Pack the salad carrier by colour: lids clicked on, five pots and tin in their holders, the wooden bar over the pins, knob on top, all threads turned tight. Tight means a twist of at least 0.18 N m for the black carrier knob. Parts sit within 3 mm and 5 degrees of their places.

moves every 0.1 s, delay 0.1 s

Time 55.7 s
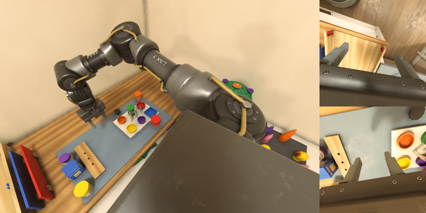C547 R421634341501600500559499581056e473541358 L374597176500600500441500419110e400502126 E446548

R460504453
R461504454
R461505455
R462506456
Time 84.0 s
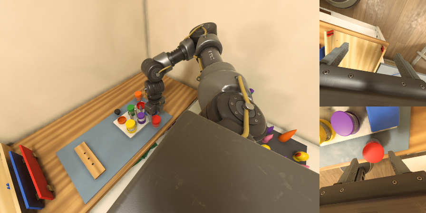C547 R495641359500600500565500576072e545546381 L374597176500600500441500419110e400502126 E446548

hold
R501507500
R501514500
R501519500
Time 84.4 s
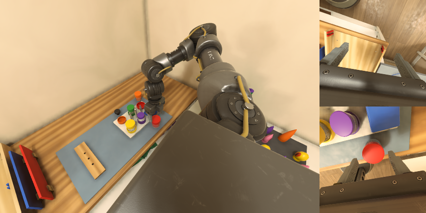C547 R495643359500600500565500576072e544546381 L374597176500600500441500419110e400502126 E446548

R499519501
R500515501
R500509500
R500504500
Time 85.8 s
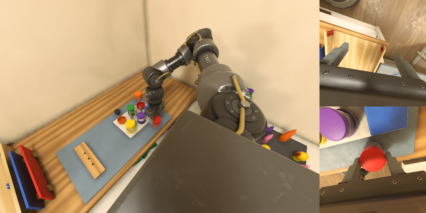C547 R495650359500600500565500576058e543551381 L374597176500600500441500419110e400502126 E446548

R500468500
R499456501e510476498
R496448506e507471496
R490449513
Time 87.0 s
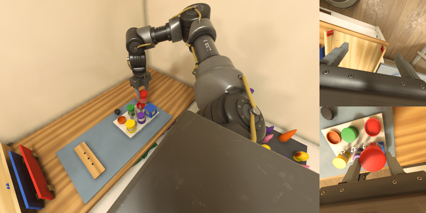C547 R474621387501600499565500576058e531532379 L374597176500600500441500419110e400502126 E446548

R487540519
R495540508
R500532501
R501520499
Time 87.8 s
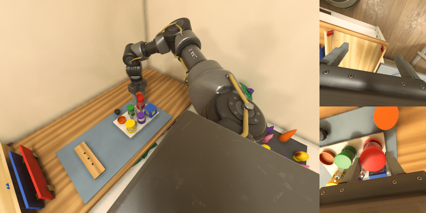C547 R468640395500600500565500576058e520542380 L374597176500600500441500419110e400502126 E446548

R500500500
R500502500
R500504499
R500505499
R500505500
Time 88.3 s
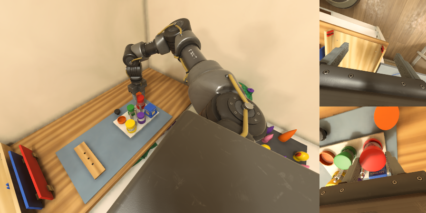C547 R468641395500600500565500576058e520543380 L374597176500600500441500419110e400502126 E446548

R500506500
R500506500
R500506500
R500505500
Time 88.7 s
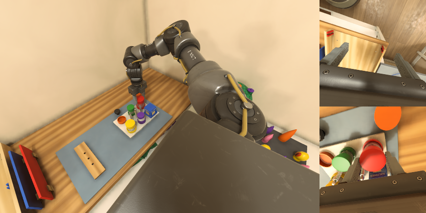C548 R468643395500600500565500576058e520544380 L374597176500600500441500419110e400502126 E446548

R500506500
R500506500
R500505500
hold
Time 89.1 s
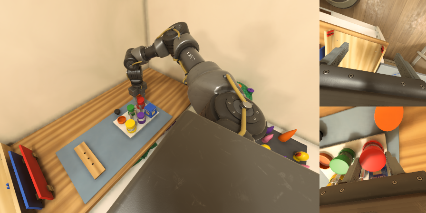C547 R468646395500600500565500576058e519546380 L374597176500600500441500419110e400502126 E446548

hold
hold
R500500500500500500510
hold
hold
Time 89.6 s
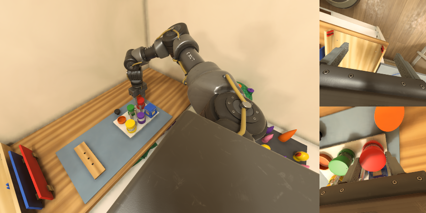C547 R468646395500600500565500576058e519546380 L374597176500600500441500419110e400502126 E446548

hold
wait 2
R501494499
R500487501
R497479508
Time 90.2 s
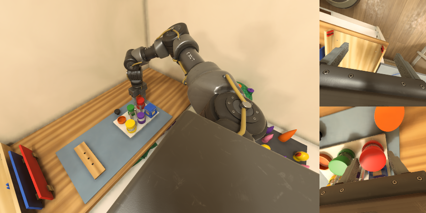C548 R468646395500600500565500576068e519546380 L374597176500600500441500419110e400502126 E446548

R494476518500500500496
R490481531
R487491541
R487500542
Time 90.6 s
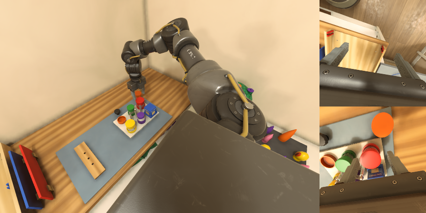C547 R466638402500600500565500576064e517542380 L373597176500600500441500419110e400502126 E446548

R489506535e469517494
R493509522
R497510510
R500506504
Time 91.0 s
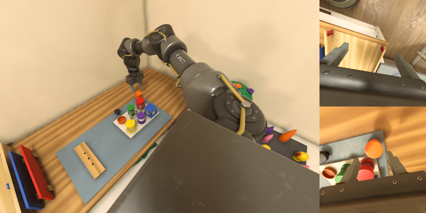C548 R462639415500600499565500576064e505548377 L374597176500600500441500419110e400502126 E446548

hold
hold
hold
hold
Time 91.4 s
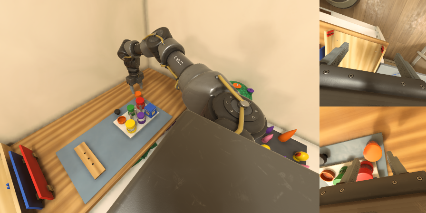C547 R462641416500600500565500576064e503549376 L374597176500600500441500419110e400502126 E446548

R500508500
R500515499
R500520499
R499519500
R500515500
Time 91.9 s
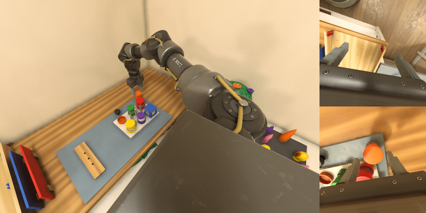C547 R462645416500600500565500576064e503552376 L374597176500600500441500419110e400502126 E446548

R500509500
R500504500
hold
hold
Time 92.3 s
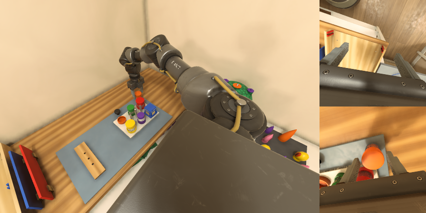C547 R462650416500600500565500576064e502555376 L374597176500600500441500419110e400502126 E446548

R500500500500500500473
hold
hold
hold
hold
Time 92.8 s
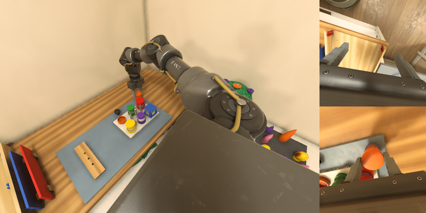C547 R462650416500600500565500576050e502555376 L374597176500600500441500419110e400502126 E446548

hold
R500492500
R500482499
R498466496
R497455491
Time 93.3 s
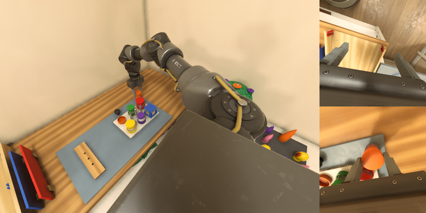C548 R461646416500600500565500576050e503553376 L374597176500600500441500419110e400502126 E446548

R493449482
R490451472
R486458461
R483469453e506477498
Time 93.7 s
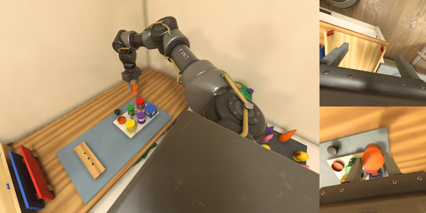C547 R458627408500600500565500576050e507541377 L374597176500600500441500419110e400502126 E446548

R479482447e498478495
R478492444e492483494
R478501443
R479509444
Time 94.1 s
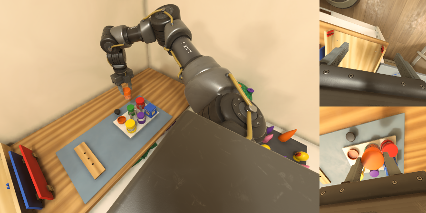C547 R450620387500600501565499576050e508532376 L374597176500600500441500419110e400502126 E446548

R481521448
R483530454
R487536467
R492537480
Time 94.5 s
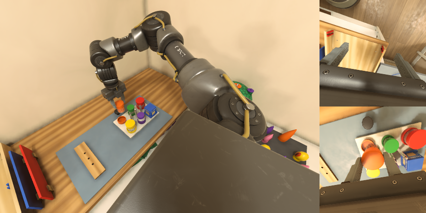C547 R443629368501600500565499576050e500536374 L374597176500600500441500419110e400502126 E446548

R497531491
R499520497
R500509499
hold
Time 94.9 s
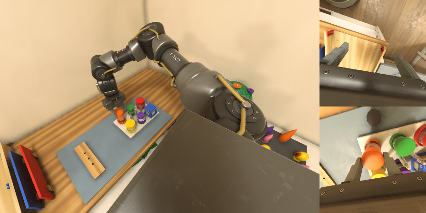C548 R442640364500600500565500576050e496544373 L374597176500600500441500419110e400502126 E446548

R500500500
hold
hold
hold
R501500500
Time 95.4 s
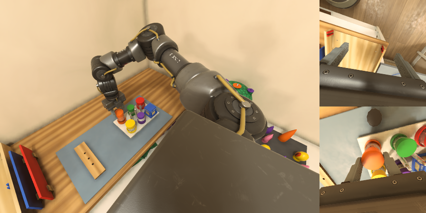C547 R441640364500600500565500576050e495544373 L374597176500600500441500419110e400502126 E446548

R500502500
R500504500
R500505500
R500506500
R500506500
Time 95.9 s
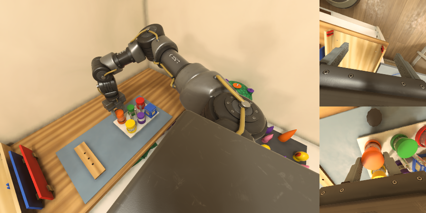C547 R441641364500600500565500576050e495545373 L374597176500600500441500419110e400502126 E446548

R500506500
R500505500
R500506500
R501506500
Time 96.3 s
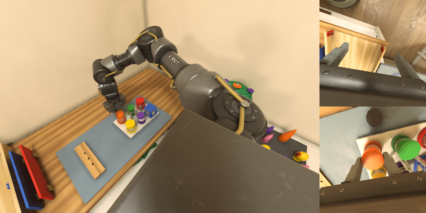C547 R441644364500600500565500576050e495547373 L374597176500600500441500419110e400502126 E446548

R501506500
R501504500
R500502500
hold
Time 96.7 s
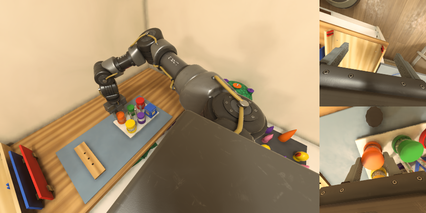C548 R442646364500600500565500576050e495549373 L374597176500600500441500419110e400502126 E446548

hold
R500500500500500500510
hold
hold
hold
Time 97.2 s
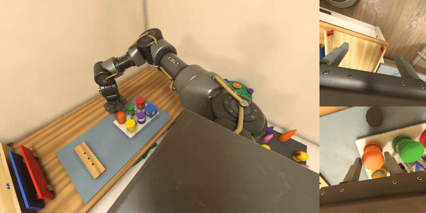C547 R441646364500600500565500576060e494549373 L374597176500600500441500419110e400502126 E446548

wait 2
R500493500
R500485499
R497474494e499481498
R493470485
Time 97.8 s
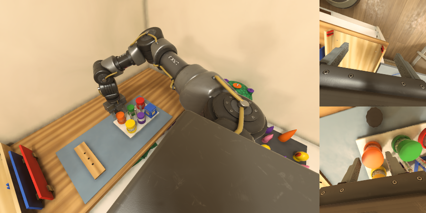C548 R441645364500600500565500576060e495547373 L374597176500600500441500419110e400502126 E446548

R484478472
R478492459500500500509
R474506451
R474512451
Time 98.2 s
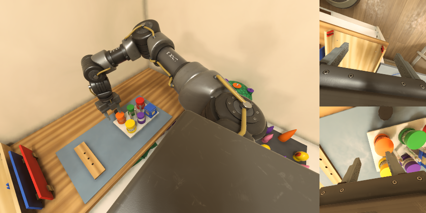C547 R436636354500600500565500576060e489542370 L373597176500600500441500419110e400502126 E446548

R474516451
R474516452500501500500e461511471
R474515451
R474515451
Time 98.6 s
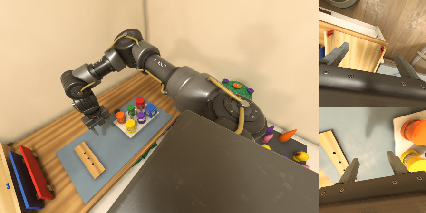C548 R426641335500600500566500575069e475546360 L374597176500600500441500419110e400502126 E446548

R474516451
R474517453
R478517460
R483517468
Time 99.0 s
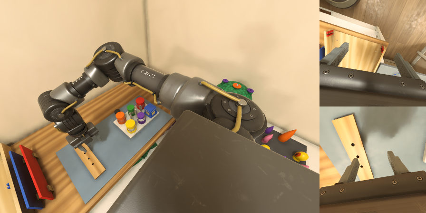C547 R415648316501600500566499575069e461552346 L374597176500600500441500419110e400502126 E446548

R489515480
R494512489
R498506497
hold
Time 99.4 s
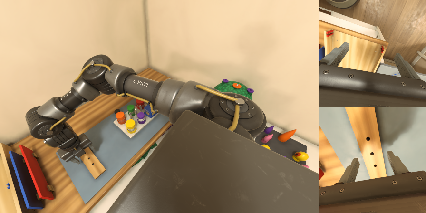C547 R410654307500600500566499575069e455558338 L374597176500600500441500419110e400502126 E446548

hold
R501500500
hold
R500504500
R500509500
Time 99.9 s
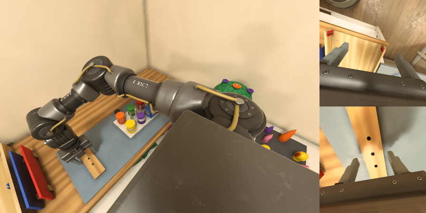C547 R410654306500600500566500575069e455558338 L374597176500600500441500419110e400502126 E446548

R500514500
R500516500
R500514500
R500510500
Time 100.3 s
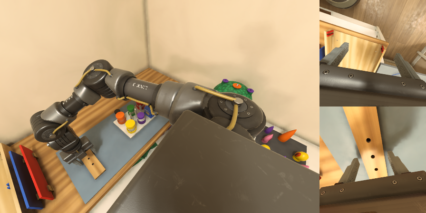C547 R410659306500600500566500575069e454561337 L374597176500600500441500419110e400502126 E446548

R500505500
hold
R500501500
R500500500500500500473
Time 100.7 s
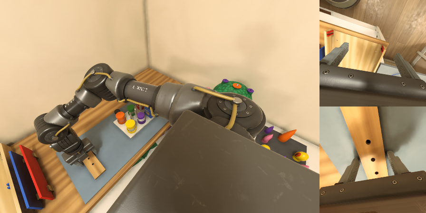C547 R410662306500600500566500575069e454563336 L374597176500600500441500419110e400502126 E446548

hold
hold
hold
hold
hold
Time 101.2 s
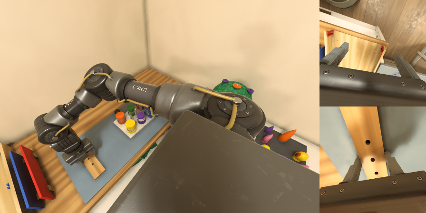C547 R410662306500600500566500575056e454563336 L374597176500600500441500419110e400502126 E446548

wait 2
R501493501500499500500
R503486503500498500500
R507476509500494500500
R513471516500490500500
R518471522500485500500e516471525 Le500501500
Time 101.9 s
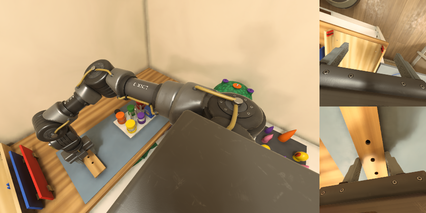C547 R411657308500600500563500577056e456560338 L374597176500600500441500419110e400502126 E446548

R521475525499483500500
R522480527499481500500
R523483529500481500500
R524486529501480499500
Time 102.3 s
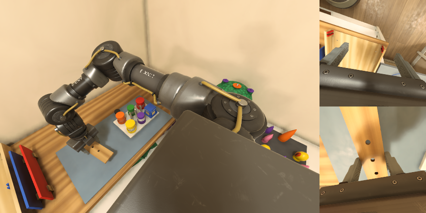C547 R419647317500600500545501589056e463550349 L374597176500600500441500419110e400503126 E446548

R524488529500481499500
R524489529500480500500
R524490529500480500500
R523490529500480500500
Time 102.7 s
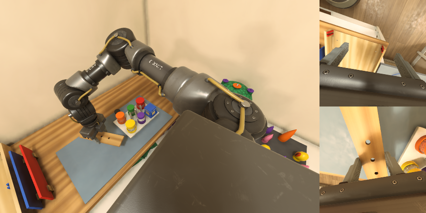C547 R428642328500600500519500598056e473544358 L374597176500600500441500419110e400503126 E446548

R523491529500481500500e526487517
R524491529500480500500e527487516
R524491529500480500500e528487515
R524491530500480499500
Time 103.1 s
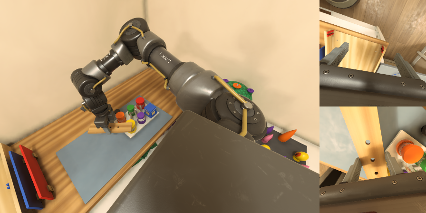C547 R437638340500600500492500600056e484539366 L374597176500600500441500419110e400503126 E446548

R524491530500481499500
R523491529500481500500
R523492529500480500500
R524492529500479500500
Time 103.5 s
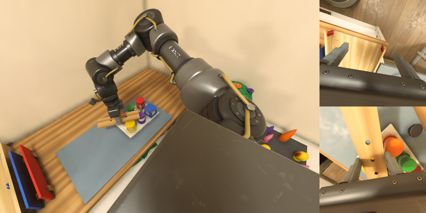C548 R447635351500600500466500594056e495534371 L374597176500600500441500419110e400502126 E446548

R524493529501480500500
R524495529501480500500e531503511
R523497528500481500500
R521501525500483500500
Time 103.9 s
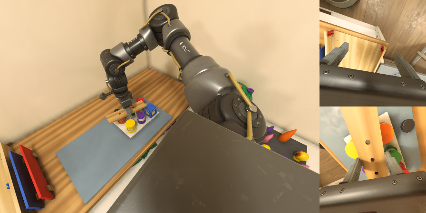C547 R456632363500600500441500581056e508533376 L374597176500600500441500419110e400502126 E446548

R517504521500486500500e520506506
R511507514500490500500e514510505
R506508508500494500500e506512503
R502505503e501507501
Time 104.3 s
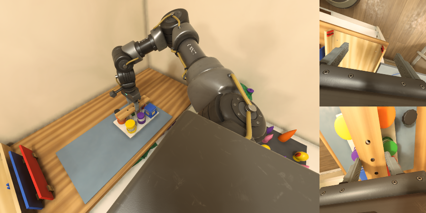C548 R463634371500600500426500567056e517536378 L373597176500600500441500419110e400503126 E446548

Re500502500
hold
hold
hold
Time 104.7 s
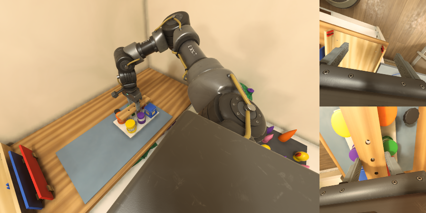C548 R464635372500600500425500566056e517537379 L374597176500600500441500419110e400502126 E446548

R500501500
R500502500
R500504499
R500505499
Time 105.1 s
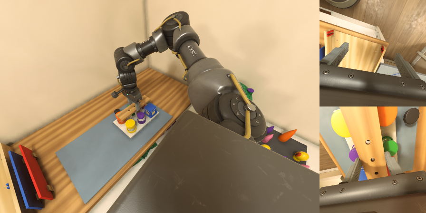C548 R464635372500600500425500566056e517537379 L374597176500600500441500419110e400502126 E446548

R500506500
R500506500
R501506500
R501506500
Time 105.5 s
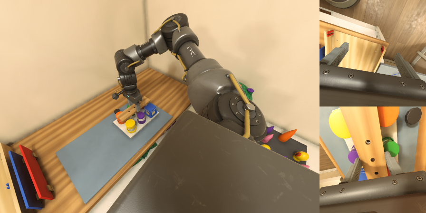C547 R463638372500600500425500566056e517539379 L374597176500600500441500419110e400502126 E446548

R500506500
R500506500
R500505500
R500506500
